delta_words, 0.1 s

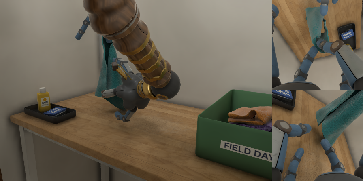R -72 226 824, -54 32 78, 84 12 53, 40, tips 0 -35 179, 129 0 166, 0 25 179, -70 0 179. L -107 19 929, 0 100 1, -15 1 -99, 4, tips 0 11 180, 116 0 177, -1 -12 179, -129 0 171. Base. Camera 339, 0 25 97, 100 0 0

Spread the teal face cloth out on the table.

R left 3 down 2 away 1 tipnear 2 cw 3 tipleft 4 open 1t500500500i503500499m500501500r500500500 L right 0 close 4t500490494i500500500m501512493r500500500 B500500500
